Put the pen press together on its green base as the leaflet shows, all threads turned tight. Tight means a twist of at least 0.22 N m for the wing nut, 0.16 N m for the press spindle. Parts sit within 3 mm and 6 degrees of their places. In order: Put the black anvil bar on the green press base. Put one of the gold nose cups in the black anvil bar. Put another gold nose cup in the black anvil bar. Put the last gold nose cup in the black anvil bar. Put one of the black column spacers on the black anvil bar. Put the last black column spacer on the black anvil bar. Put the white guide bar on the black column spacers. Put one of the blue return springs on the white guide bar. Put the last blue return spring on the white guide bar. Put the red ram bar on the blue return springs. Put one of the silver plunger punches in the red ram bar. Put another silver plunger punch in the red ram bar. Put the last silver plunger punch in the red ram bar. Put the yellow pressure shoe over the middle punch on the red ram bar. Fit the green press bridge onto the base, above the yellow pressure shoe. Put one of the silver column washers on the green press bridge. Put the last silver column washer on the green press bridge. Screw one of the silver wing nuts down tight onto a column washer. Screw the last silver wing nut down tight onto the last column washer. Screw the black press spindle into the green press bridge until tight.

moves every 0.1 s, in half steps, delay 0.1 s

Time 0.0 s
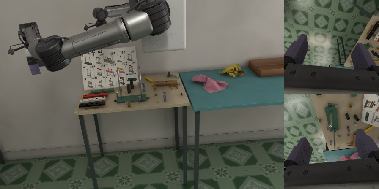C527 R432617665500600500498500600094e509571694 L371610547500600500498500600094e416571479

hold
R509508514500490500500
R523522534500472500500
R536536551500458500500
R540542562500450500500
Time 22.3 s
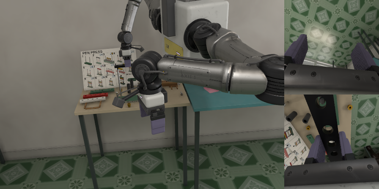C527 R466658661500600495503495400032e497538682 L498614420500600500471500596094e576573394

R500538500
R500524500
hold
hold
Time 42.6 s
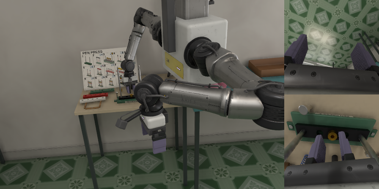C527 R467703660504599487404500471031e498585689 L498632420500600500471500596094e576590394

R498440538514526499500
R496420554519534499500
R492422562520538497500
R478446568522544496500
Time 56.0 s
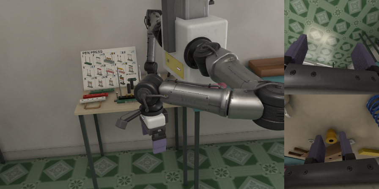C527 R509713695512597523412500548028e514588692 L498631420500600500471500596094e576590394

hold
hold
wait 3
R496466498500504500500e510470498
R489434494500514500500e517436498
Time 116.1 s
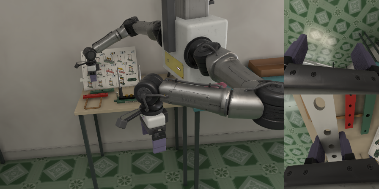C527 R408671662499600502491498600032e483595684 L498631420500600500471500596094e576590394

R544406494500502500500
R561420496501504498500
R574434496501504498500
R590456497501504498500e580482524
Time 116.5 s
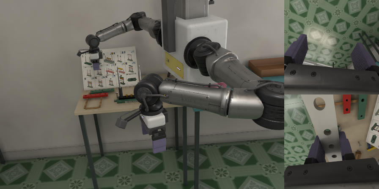C527 R417654661499600503493497600032e492590688 L498631420500600500471500596094e576590394

R600474499e587484519
R605494499500504500500e590480514
R606504501
R603508502501502498500
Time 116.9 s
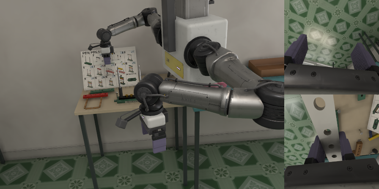C527 R440648661499600504496496600032e516584692 L498631420500600500471500596094e576590394

R603508502503502499500
R598510502e591476494
R588512501500502500500e582482491
R556520500
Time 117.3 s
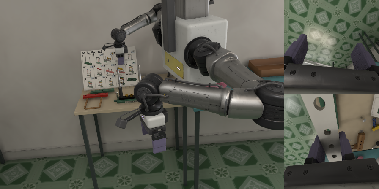C527 R461650661499600505497495600032e534579691 L498631420500600500471500596094e576590394

R525526500
R505518498
R500504500501502498500
hold
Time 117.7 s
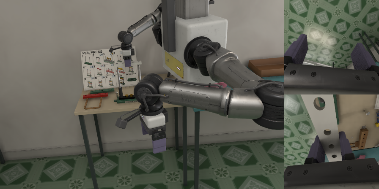C527 R466654661499600505498495600032e536578691 L498631420500600500471500596094e576590394

R499500502500500500500
hold
R500500500
hold
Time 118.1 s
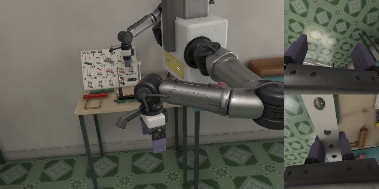C527 R466654661500600505498495600032e536578691 L498631420500600500471500596094e576590394

R500506500
R500514500
R500526500
R500536500
R500542500
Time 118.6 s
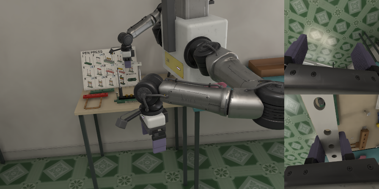C527 R466657661500600505498495600032e534579691 L498631420500600500471500596094e576590394

R502540501e483510502
R500524500e490508502
R500508500e502506501
Re500500500
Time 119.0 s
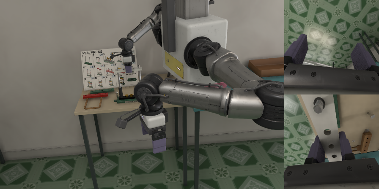C527 R467665661500600505498495600032e531580692 L498631420500600500471500596094e576590394

hold
hold
R500532500
R500566500
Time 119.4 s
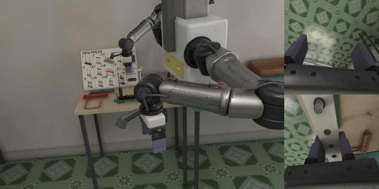C527 R466666661500600505498495600032e529581692 L498631420500600500471500596094e576590394

R498588499e452528504
R500592500e446528503
R500578500e450526501
R500560500e455516499
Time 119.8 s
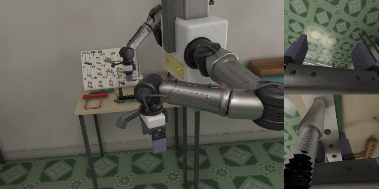C527 R467684661500600505498495600032e518586692 L498631420500600500471500596094e576590394

R500542500
R500528500
R500522500
R500520500
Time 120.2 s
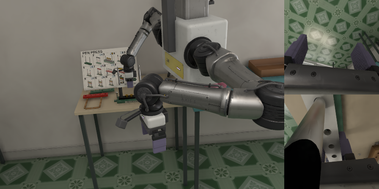C527 R466693661500600505498495600032e512588692 L498631420500600500471500596094e576590394

R500512500
hold
hold
R500500500
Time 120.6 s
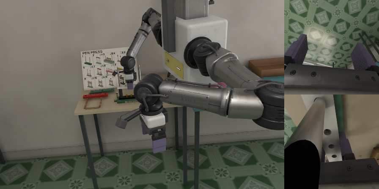C527 R466695661500600505498495600032e511588692 L498631420500600500471500596094e576590394

hold
hold
hold
R500500500500500500510
R500500500500500500509
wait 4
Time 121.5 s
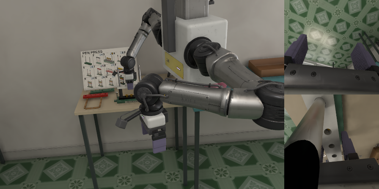C527 R466695661500600505498495600041e511588692 L498631420500600500471500596094e576590394

hold
R501486498
R501470498
R500466500
R500470500
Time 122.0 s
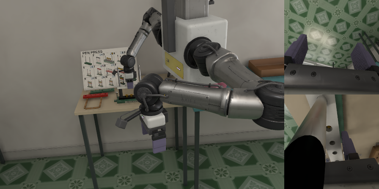C527 R467691661500600505498495600041e515587692 L498631420500600500471500596094e576590394

R499482497
R500494500
hold
hold
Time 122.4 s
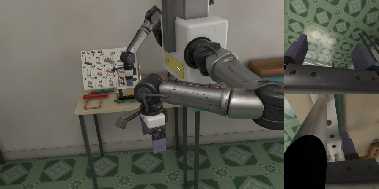C527 R467688661500600505498495600041e516586692 L498631420500600500471500596094e576590394

hold
L500504500
R500498500e511510501 L500510500e500510500
Re518516500 L500520500e500520500
Re522522500 L500526500e500530500
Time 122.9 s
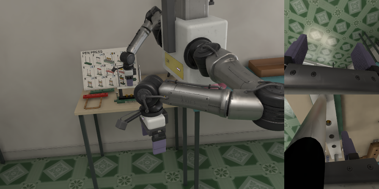C527 R466687661500600505498495600041e517586692 L498633420500600500471500596094e576591394

Re522524500 L500532500e500534500
Re525526500 L500536500e500538500
Re525528500 L500538500e500538500
R500500500e523530499 L500538500e500538500
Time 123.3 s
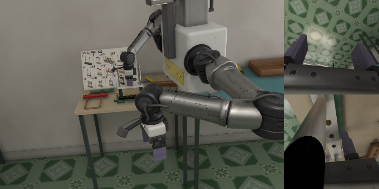C527 R467687661500600505498495600041e522591692 L498640420500600500471500596094e576598394

Re522528498 L500536500e500536500
Re517524498 L500530500e500532500
R500502500e514520499 L500524500e500526500
Re507514499 L500516500e500516500
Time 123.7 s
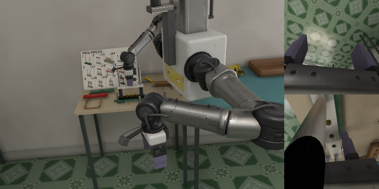C527 R467687661500600505498495600041e528598692 L498647420500600500471500596094e576607394

L500508500e500508500
hold
L500502500
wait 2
R498500465494490508495
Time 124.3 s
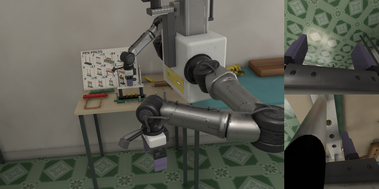C527 R467687661500600505498495600041e528599692 L498649420500600500471500596094e576608394

R497500428489480517500
R501500403484472521500
R509502401482468525500e504514502
R535506430481464528500e540502496
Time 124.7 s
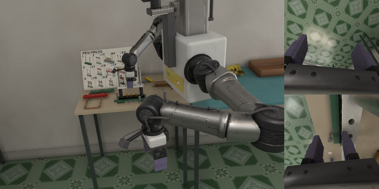C527 R467687646488599496483502598039e527601692 L498648420500600500471500596094e576608394

R562512469478462529500
R585518506478464529500
R593520529481466528500
R595522539482468526500
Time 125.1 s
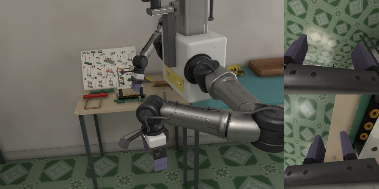C527 R477690640473594478459509591036e540596690 L498649420500600500471500596094e576607394

R594520541482468525500
R591518541484470526500
R592518540484470526500
R596520537482468525500
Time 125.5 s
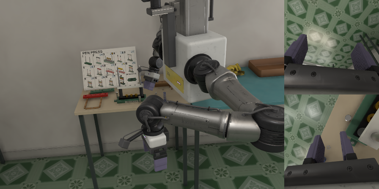C527 R500695649462582458435509576036e535579687 L498649420500600500471500596094e576608394

R592518535482468525500
R574514528485476519500
R552510521489482512500e465530511
R540508514491484509500e405540513
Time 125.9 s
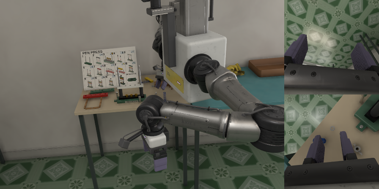C527 R518698656460570441420505560036e529585689 L498649420500600500471500596094e576608394

R537508515493486510500e379556511
R539510516493488512500e391572506
R544512519493488512500e416580501
R536508512494490508500e448562500
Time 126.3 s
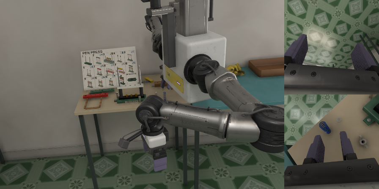C527 R526700660461564433414501551036e507599691 L498649420500600500471500596094e576608394

Re480530499
R500502500
hold
R500500500
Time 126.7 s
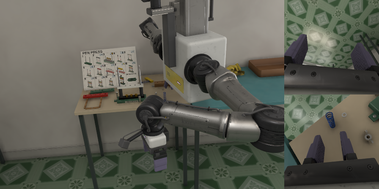C527 R530701661462561431412500548036e504603691 L498649420500600500471500596094e576608394

R493504487
R481514467e486508497
R475520457e480518496
R477518458500498500500e484516496
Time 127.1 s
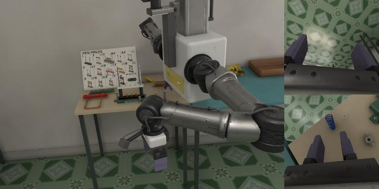C527 R528702658462561431413500548036e503603690 L498649420500600500471500596094e576608394

R480514465e492510498
R484512471e492508498
R485512472e492510498
R486510475e492510498 Le500496500
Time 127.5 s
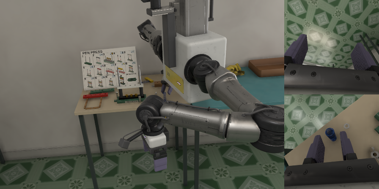C527 R523705649462561431412500548036e500606690 L498648420500600500471500596094e576607394

R490508481
hold
hold
R500500500500500500464
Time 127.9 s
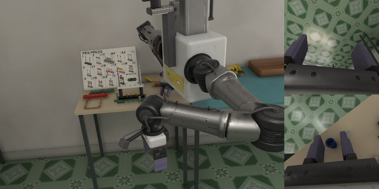C527 R521707646462561431412500548036e500607690 L498649420500600500471500596094e576607394

R500500500
hold
hold
hold
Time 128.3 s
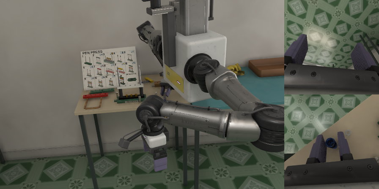C527 R521707646462561430412500548018e500607690 L498649420500600500471500596094e576607394

hold
hold
hold
R500468500
R496436500500494500500e504424497
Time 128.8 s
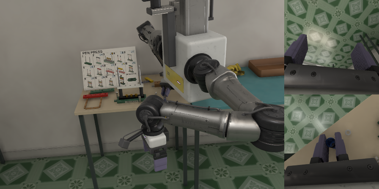C527 R521706646463561430412500548017e500605690 L498649420500600500471500596094e576607394

R488414505500478500500e506390489
R478406507500460500500e499372477
R473402508500452500500
R473402508500450500500
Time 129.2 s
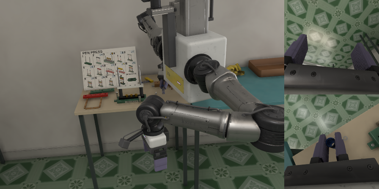C527 R519690647473562426406500534017e501586687 L498649420500600500471500596094e576608394

R472402510497452501500
R469404511497450501500
R463408514498450499500
R456412515498450499500e466418428
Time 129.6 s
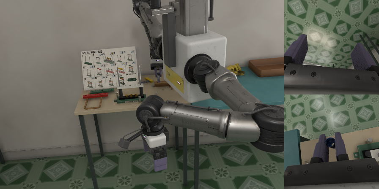C527 R512667650505562422400500493017e493557672 L498649420500600500471500596094e576608394

R449418520498448499500e469430430
R442424524498448499500e467442430
R434430526498450499500e464456436
R429436528497452501500e467468442
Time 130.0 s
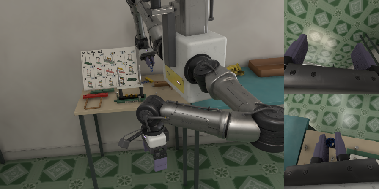C527 R503652654531562428408501461017e487546660 L498649420500600500471500596094e576608394

R429444528497454501500e486476463
R434456526498458499500e514486494
R456484520500472500500e529502522
R479512509499488502500e525516534
